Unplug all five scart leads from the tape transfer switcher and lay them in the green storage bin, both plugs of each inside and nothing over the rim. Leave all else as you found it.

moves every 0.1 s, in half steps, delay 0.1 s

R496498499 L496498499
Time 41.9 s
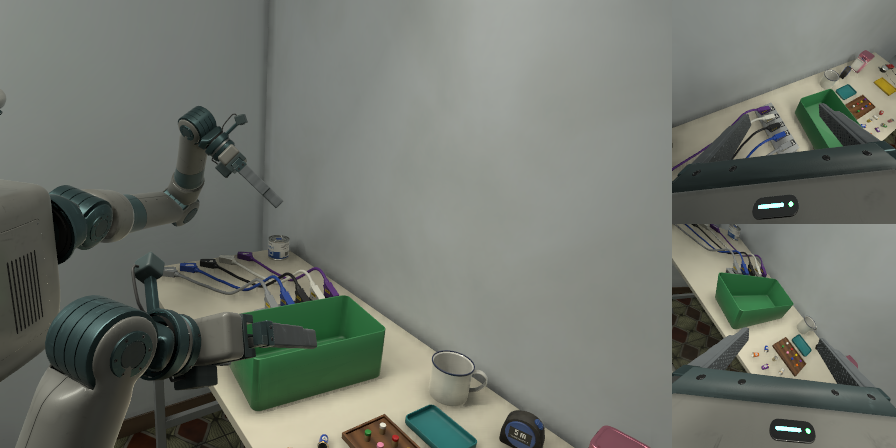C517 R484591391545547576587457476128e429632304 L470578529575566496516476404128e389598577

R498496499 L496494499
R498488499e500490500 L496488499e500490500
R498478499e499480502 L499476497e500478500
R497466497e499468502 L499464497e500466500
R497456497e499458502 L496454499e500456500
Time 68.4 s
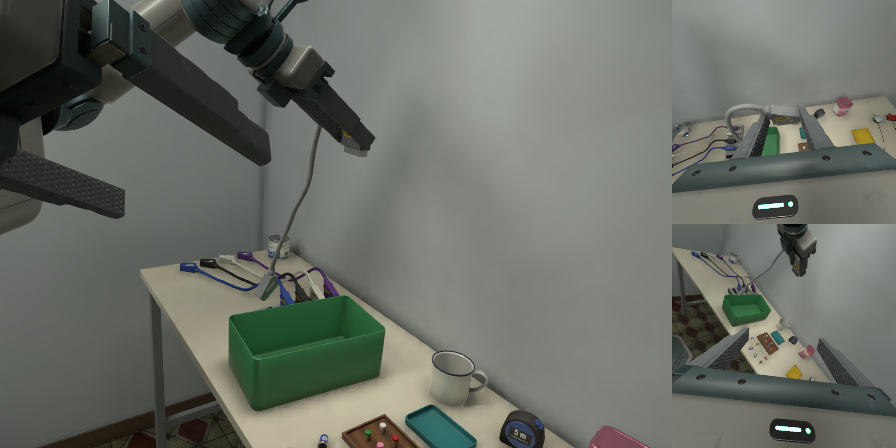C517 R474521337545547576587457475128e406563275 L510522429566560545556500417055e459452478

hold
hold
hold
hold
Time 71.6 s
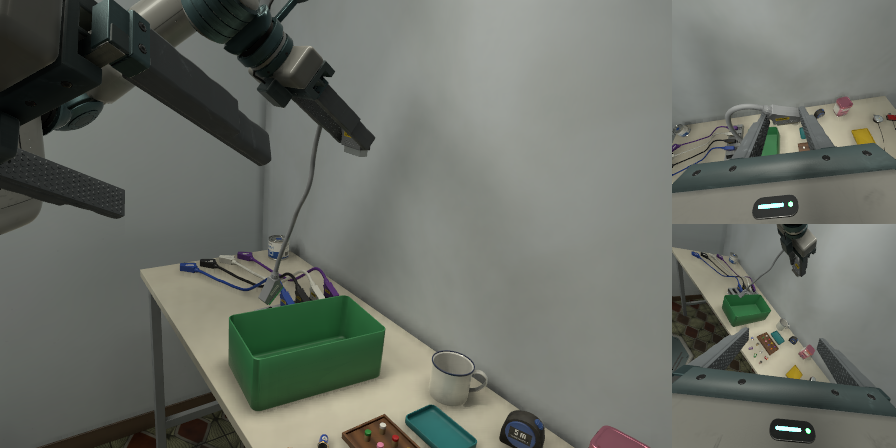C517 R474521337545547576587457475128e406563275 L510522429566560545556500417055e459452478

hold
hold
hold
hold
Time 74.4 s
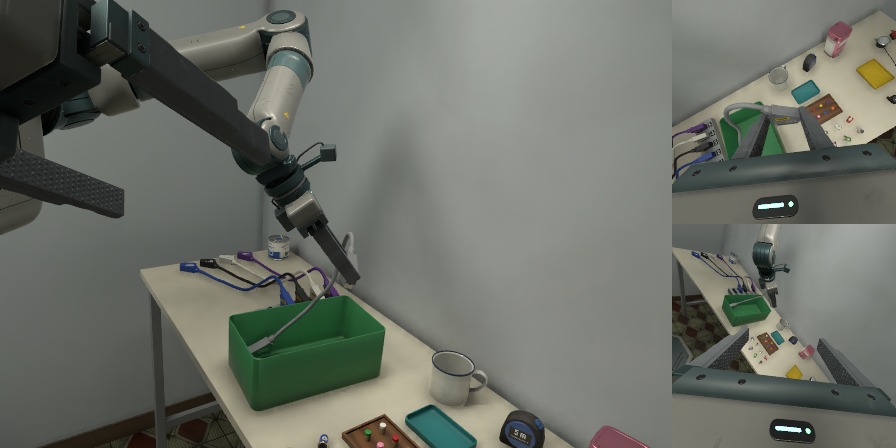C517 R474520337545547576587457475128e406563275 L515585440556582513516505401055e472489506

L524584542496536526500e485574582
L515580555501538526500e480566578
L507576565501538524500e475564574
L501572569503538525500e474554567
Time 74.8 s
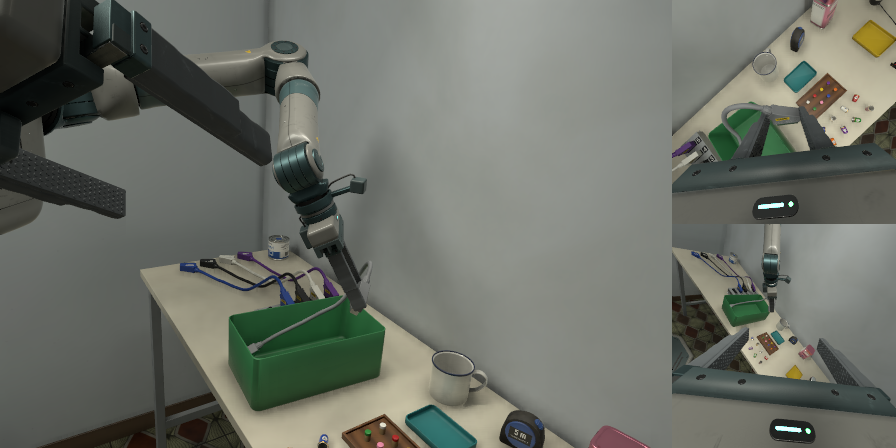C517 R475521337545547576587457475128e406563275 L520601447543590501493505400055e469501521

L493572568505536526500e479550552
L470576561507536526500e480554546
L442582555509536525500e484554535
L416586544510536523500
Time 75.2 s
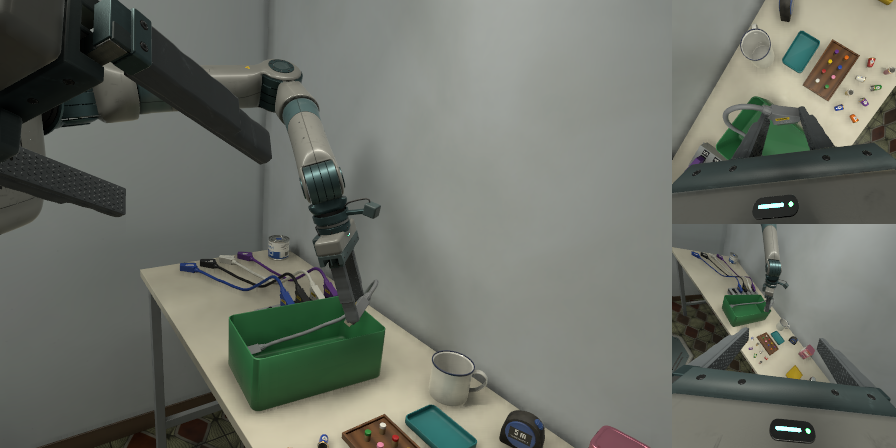C517 R475520337545547576587457475128e406563275 L517614459528596496470505405055e465511530

L403582533511534521500
Re502500501 L410576516509536516500e494550510
L422568497506540511500e495556507
L436558481502544505500e502548494
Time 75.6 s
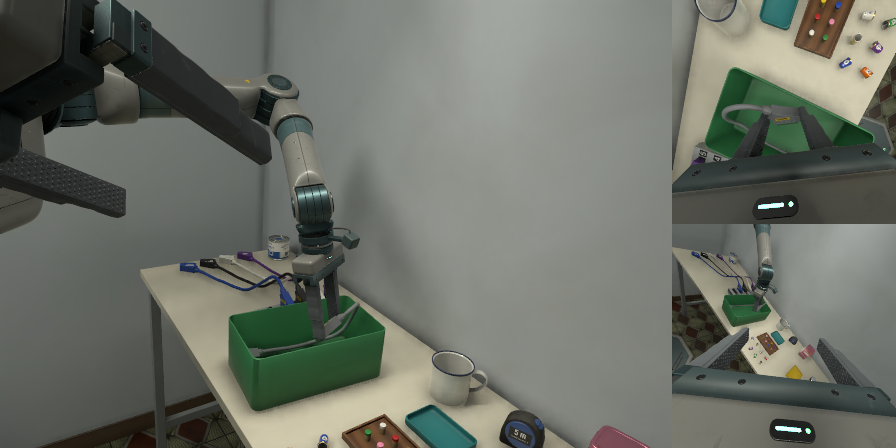C517 R474520337545547576587457475128e405563275 L502629464516599497449505414055e463519533

L443554471499544502500
L445556465500544500500
L446554464500544500500
L447554466500544500500
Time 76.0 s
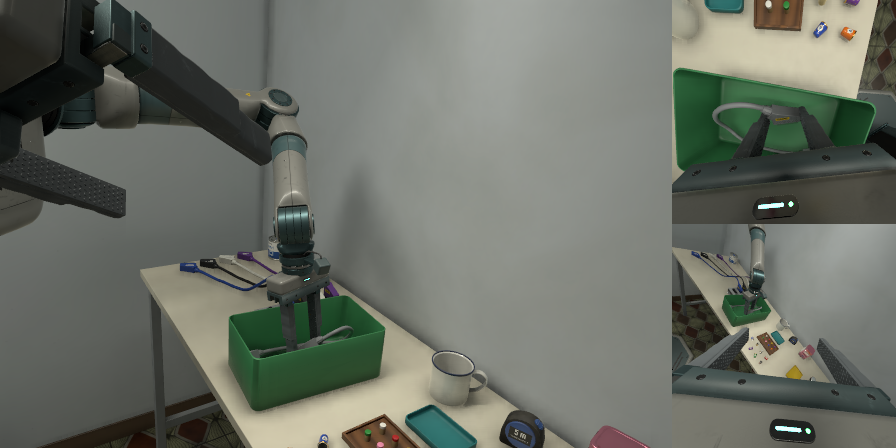C517 R475520337545547576587457475128e406563275 L492639459513599493428505431055e464525530

L450550468500542500500
L456542474500534500500
L467530481500526500500
L480516490
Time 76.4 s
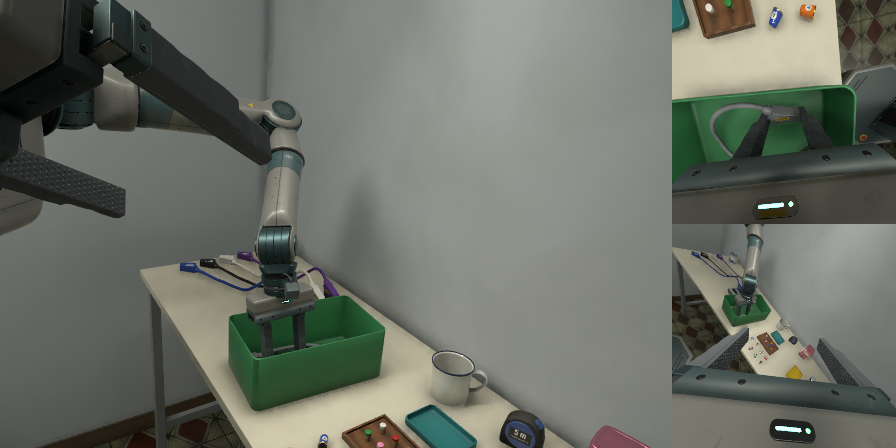C517 R474520337545547576587457475128e406563275 L484648453511599491413505451055e466530526

hold
hold
hold
L498498499498500499519
hold
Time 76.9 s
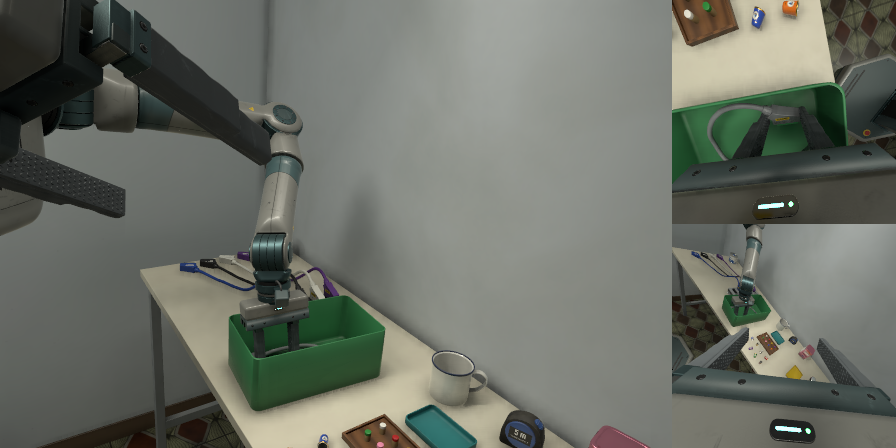C517 R474520337545547576587457475128e406563274 L483650452511599490411505454055e466531526

hold
hold
L499486504
L502464507
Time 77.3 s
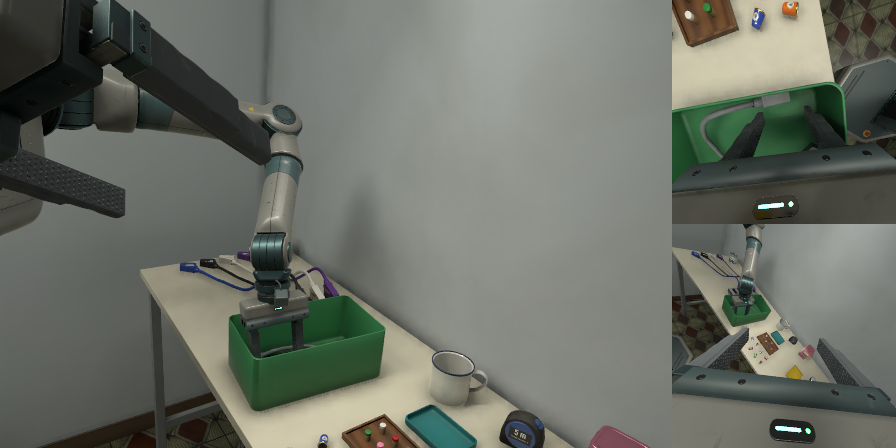C517 R474520337545547576587457475128e406563275 L483650452511599489411505454074e466531526

L503432514
L505402519
L508382529500492496500
L514374536497480490500
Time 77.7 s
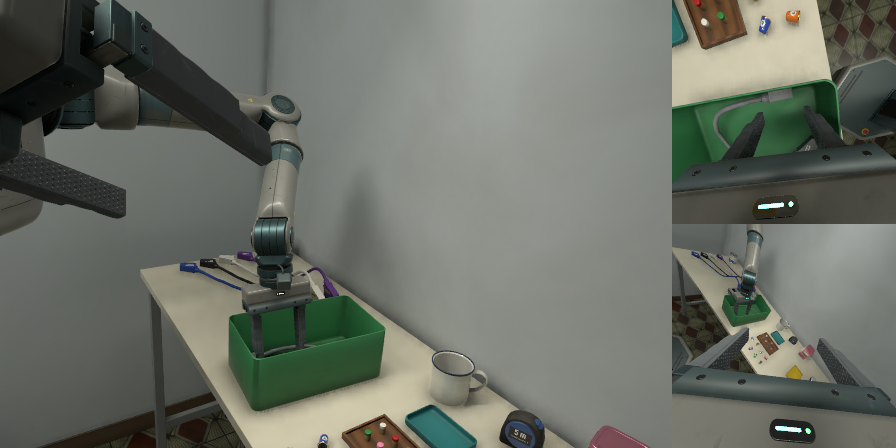C517 R475521337545547576587457475128e406563275 L484637454511599489411505454074e463521532

L513384550495470485503
L509404564494466483500
L503432568495464481500
L502460561495462479500
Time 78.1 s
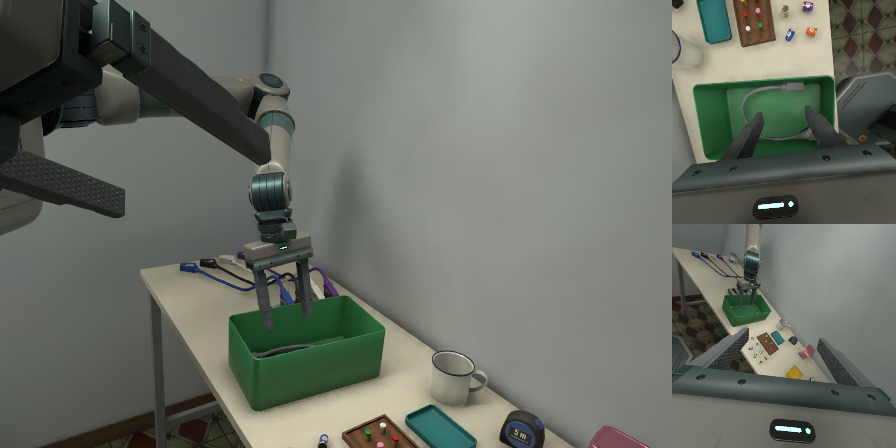C517 R474520337545547576587457475128e406563275 L486618463522597489421511439077e452514546

L501480558495462479500
L499492562494460478500
L496494569494460478500e442520550
L492496574494460478500
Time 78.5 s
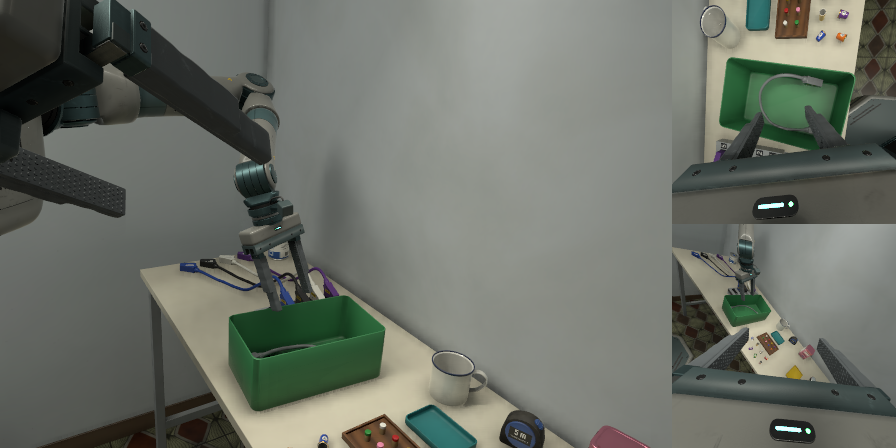C517 R475521337545547576587457475128e406563275 L486614474537593493440518422077e442517556

L492494576494462478500
L493496577494462478500
L493496577494462478500
L493496577494460478500
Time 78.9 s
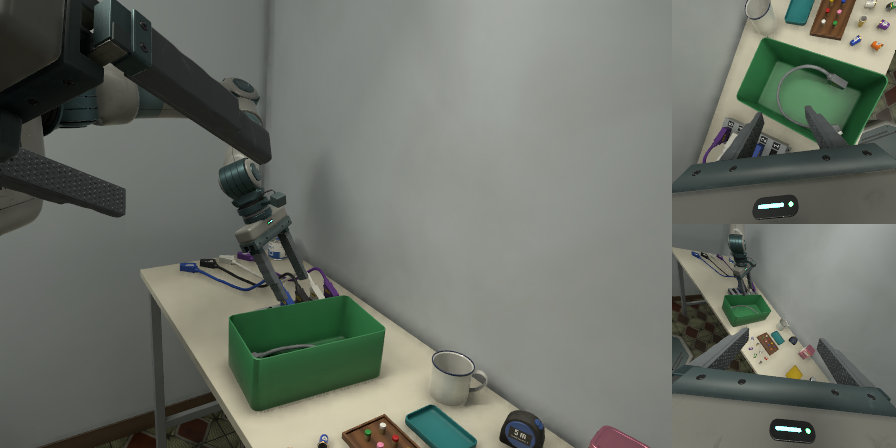C517 R474520337545547576587457476128e406563275 L485613488549587499462520410077e430521564

L492494576494460478500
L491494578494460478500
L491494578494462478500
L491494578494462478500
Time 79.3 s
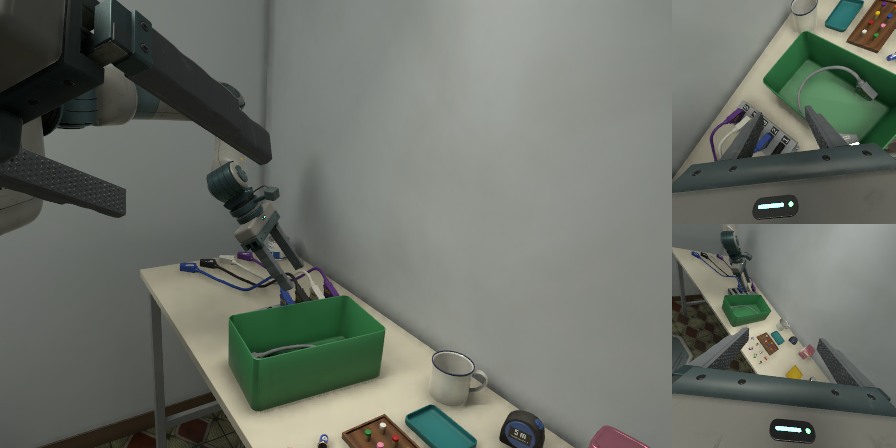C517 R475520337545547576587457475128e406563275 L484613501559580509488519403077e420524570

L491496578495462479500
L490496575495460479500
L488498568494460478500
L488500558494460478500
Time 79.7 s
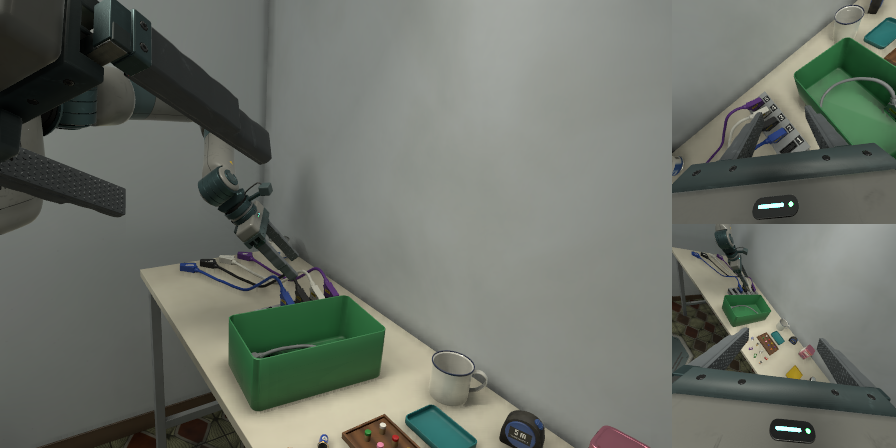C517 R474520337545547576587457475128e406563275 L483612515566572521514516402077e413525573

L481518548494462478500
L469544540495462479500
L456574524495464481500
L449596499494466483500
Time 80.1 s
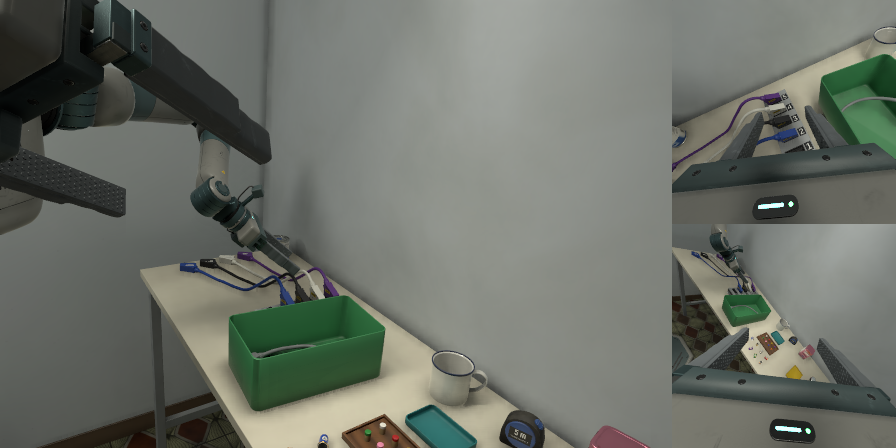C517 R474520337545547576587457475128e406563275 L479617524568565534538508408077e418531570

L455600484496470483500
L466594482497474486500
L489578496497480490500
L512564513
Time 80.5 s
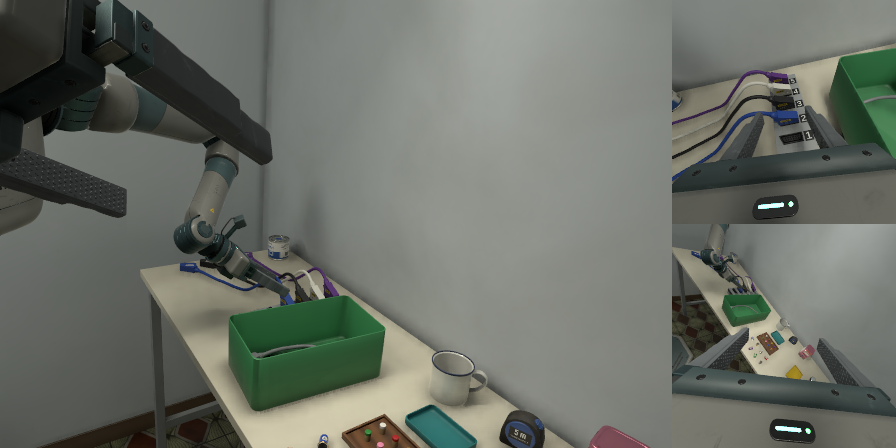C517 R475521337545548576587458475128e406563275 L473634522568559544554501416077e430546560

L529550524
L534540528
L528528522
L517514511
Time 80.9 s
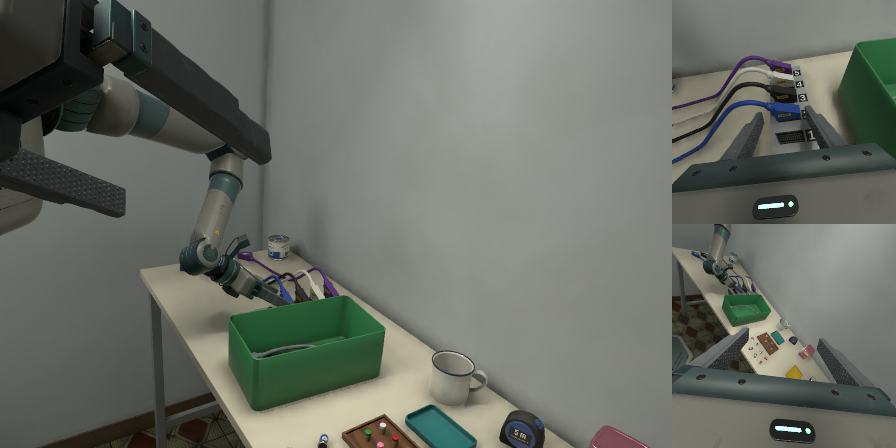C517 R474520337545547576587457475128e406563275 L477643525567558546557500418077e431548559

hold
hold
L498498499500500500460
L497498501500500500460
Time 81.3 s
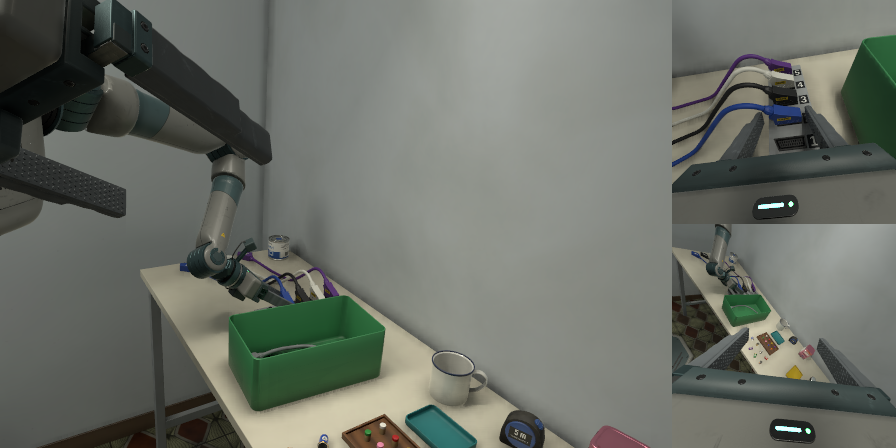C517 R474520337545547576587457475128e406563275 L479645527567559546557500418077e431548559

L497498501500500500460
L494498504502500501490
L494494504502500501490
L494488504502500501490
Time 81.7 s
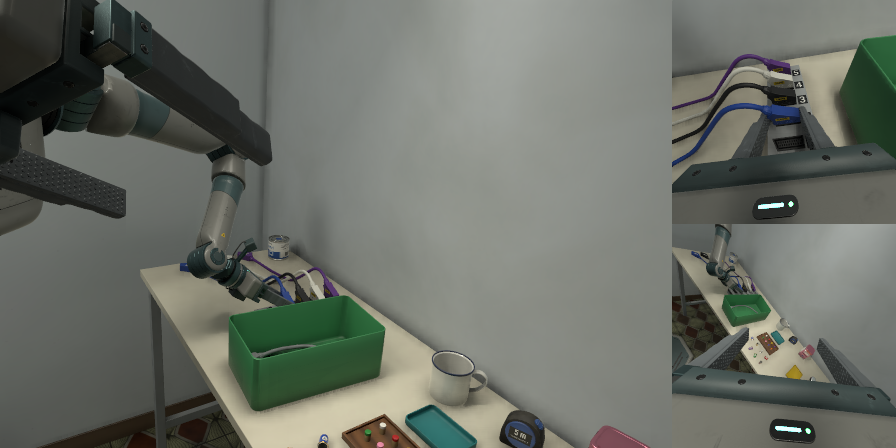C517 R475521337545547576587457475128e406563275 L480645526567559545557499418055e431548559

L493480502
L493472502
L491464501
L490456503
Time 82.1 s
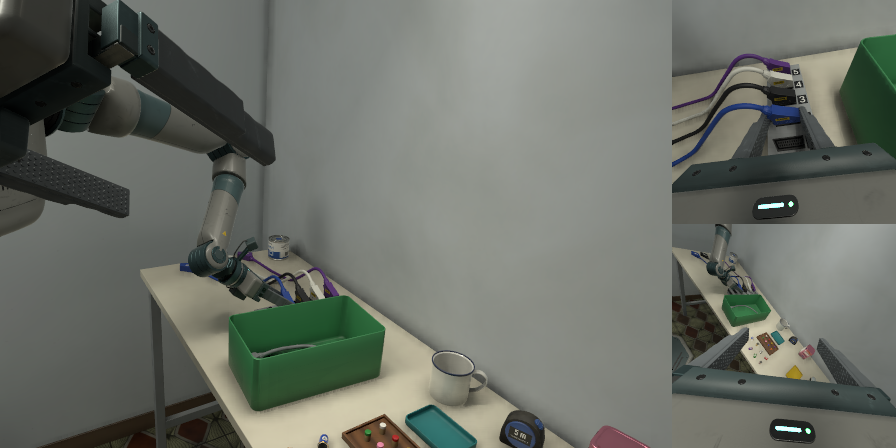C517 R475521338544548576587458476128e406563274 L480644526566561545556500417055e430547560

L490460503e500484504
L496482499501500498500
hold
hold
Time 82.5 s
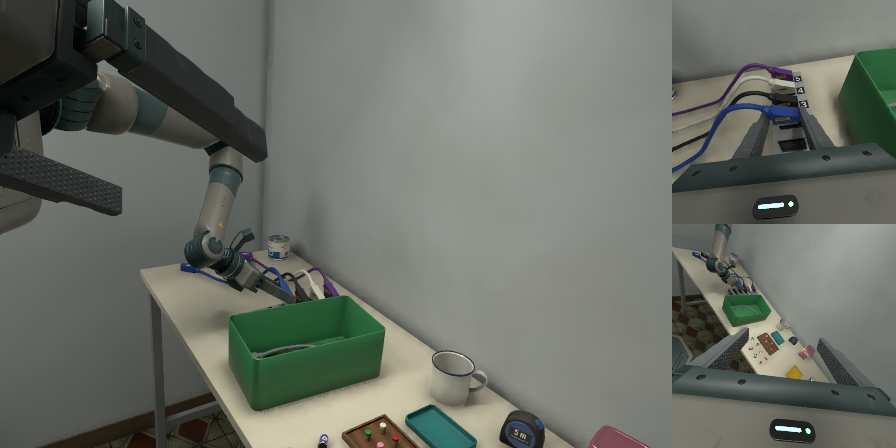C517 R474520337545547576587457476128e406563275 L478639527567559546557500418055e429545561

hold
R496496500
hold
hold
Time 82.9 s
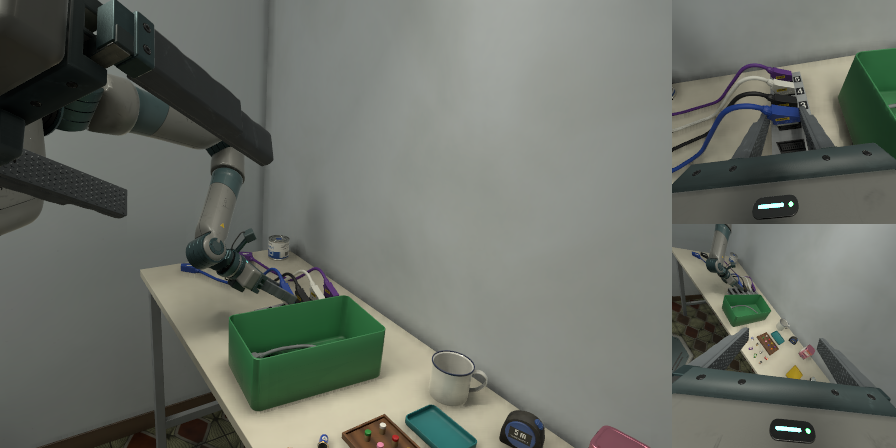C517 R475521337545547576587458475128e406563275 L479639527567559546557500418055e430545561

L497496497
hold
hold
hold
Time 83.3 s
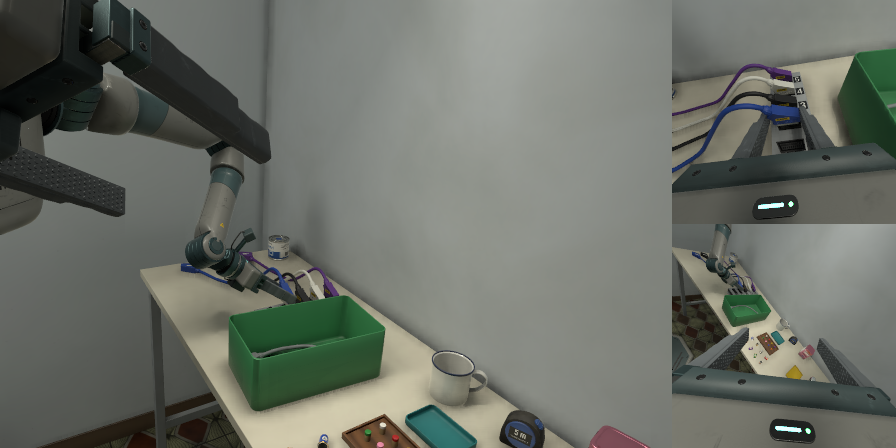C517 R474520337545547576587457475128e406563275 L479639526567559546557500418055e430545560

hold
L497484501499498502500
L496470505499494502500
L495454507497490503500
L494446509496488505500
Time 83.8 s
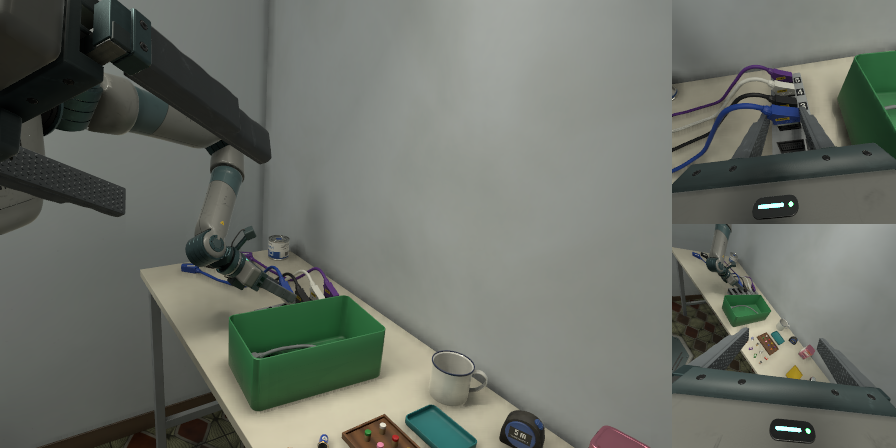C517 R474520337545547576587457475128e406563275 L478636527565560547558500419055e429543562

L494438509494488504500
L496432511496488505500
L494416515494486504500
L495400517493482506500
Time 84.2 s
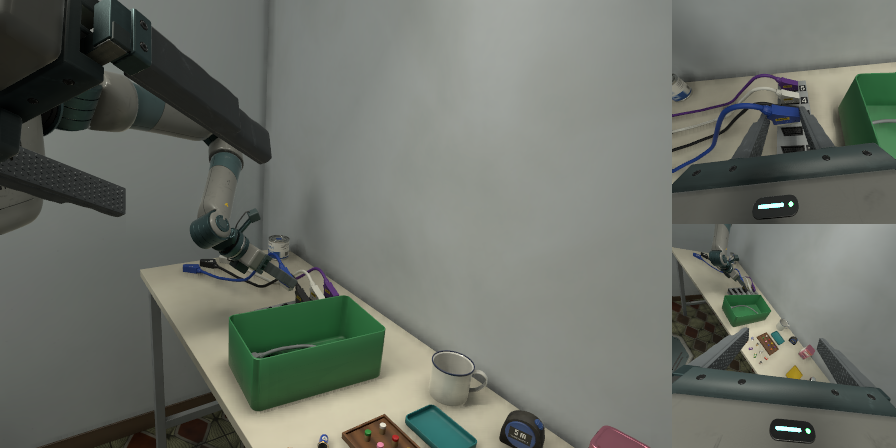C517 R474520337545547576587457475128e406563275 L478625528560563549564499423055e424536566

L496384520493480508500
L496376522493478508500
L498370523493478508500
L499370519493480508500
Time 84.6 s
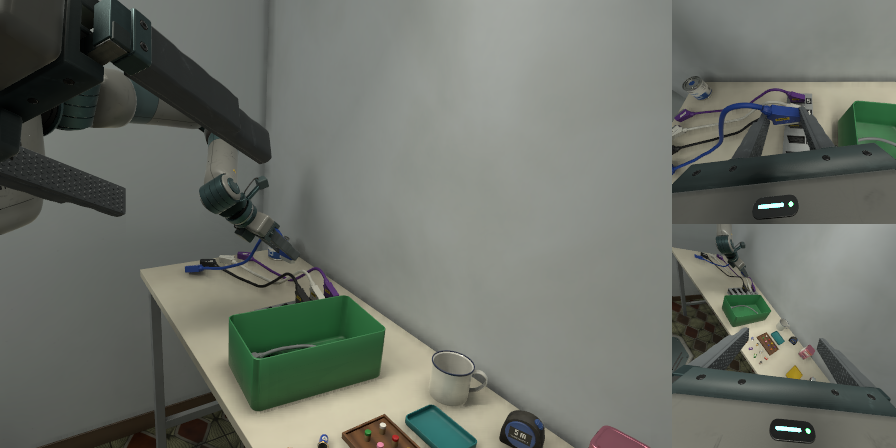C517 R474520337545547576587457475128e406563275 L477605532551568553573498432055e416526571

L503370514493480506500
Re500500500 L505372509495482507500e499460504
L509374499496486505500e512462496
L511376489499490504500
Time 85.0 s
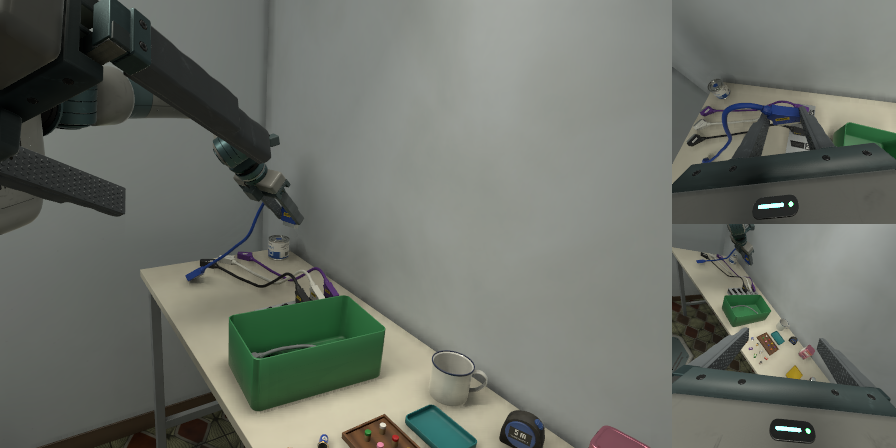C517 R474520337545547576587457475128e406563274 L478583534541573554580499441055e414519573

L512382475
L513390467
L512410464500498500500e548454476
L509432467e541442477
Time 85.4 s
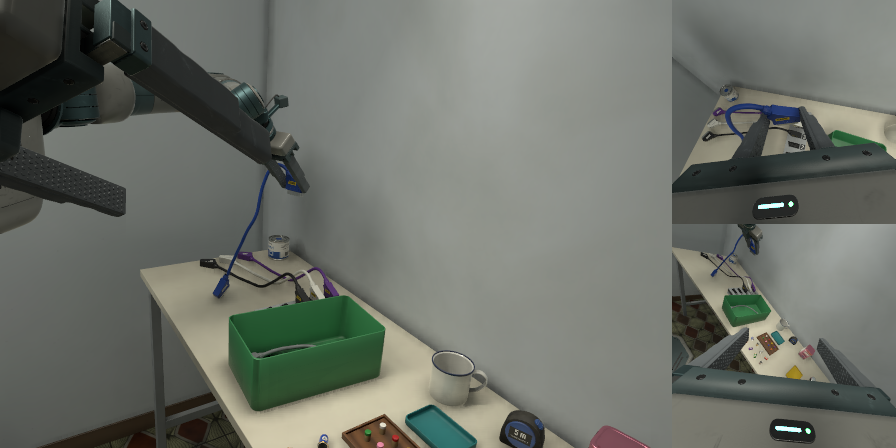C517 R474520337545547576587457475128e405563274 L481562530539574555582499443055e420513570

L505444470e535436477
L505448470e537440472
L508442458502502501500e544434466
L514428437504506500500e556412451
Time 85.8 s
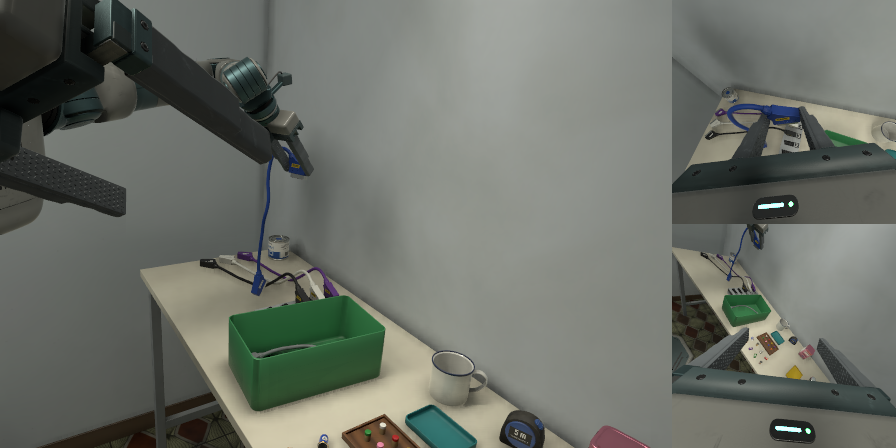C517 R474520337545547576587457475128e405563274 L482553525539574555583499444055e426502566

L519418413505510498500e565390433
L522414399506512496500e561366416
L524420391506514496500e551354404
L522426390506514496500e542358394
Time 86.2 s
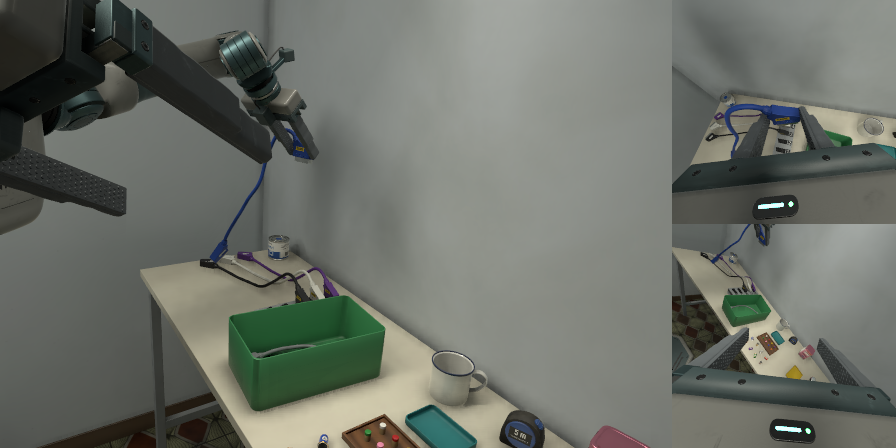C517 R475520337545548576587457475128e406563274 L486539510543572555579499439055e436481552

L522434388506514496500e536368387
L525442387504514495500e537392385
L528450384504514495500
L531456383504514495500
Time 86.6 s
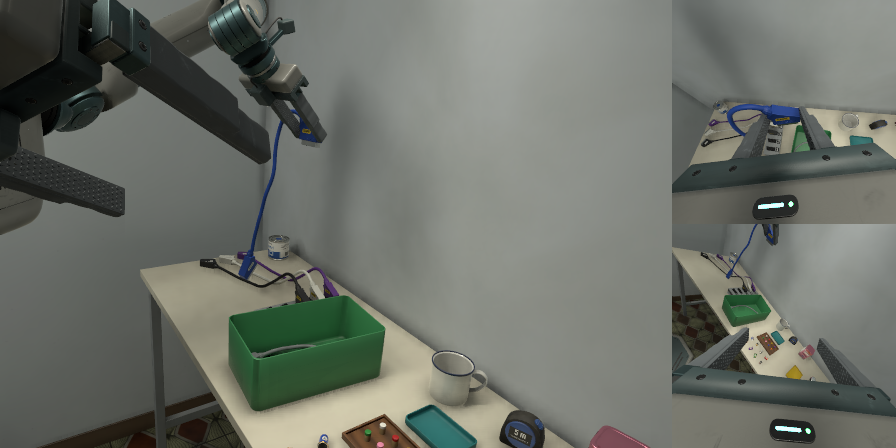C517 R474520337545547576587457475128e405563274 L491528490550568553574499432055e443460532

L532464379504514495500e542450383
L535472378507514494500e528440374
R497498501 L536480377507514494500e528448369
L536484377507516494500e530466374
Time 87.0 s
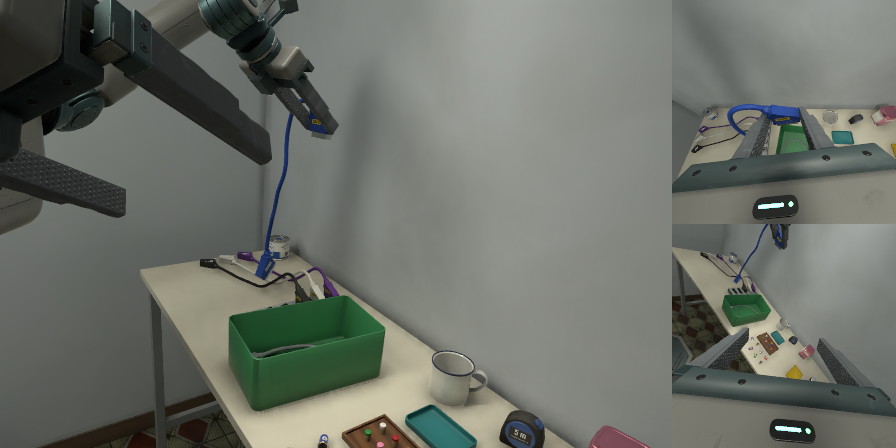C517 R475520337545548576587457475128e406563274 L497522468556565551568499427055e448450510

L536492381504514495500e534486387
L535498389504514495500e532498397
L532502403502512494500e528504408
L528502419504512495500
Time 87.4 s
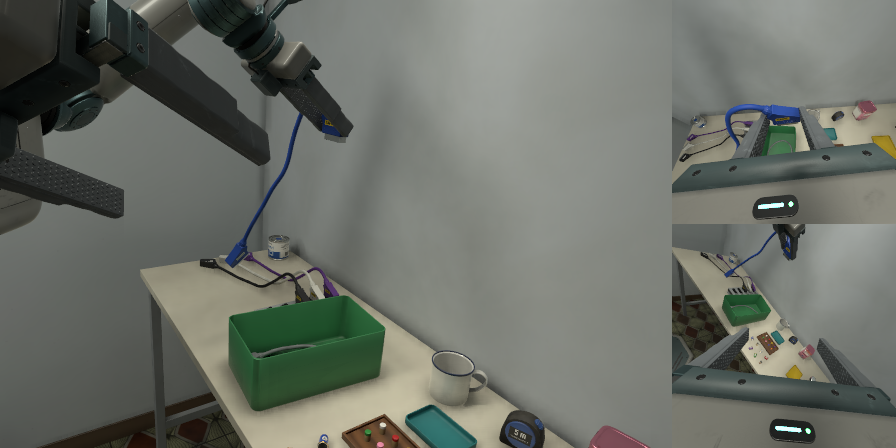C517 R474521337545547576587457475128e405563274 L503521449561562549563500422055e453448495

L523502432503510497500
L520500439503508497500
L517500446501506496500
L512500458501506498500
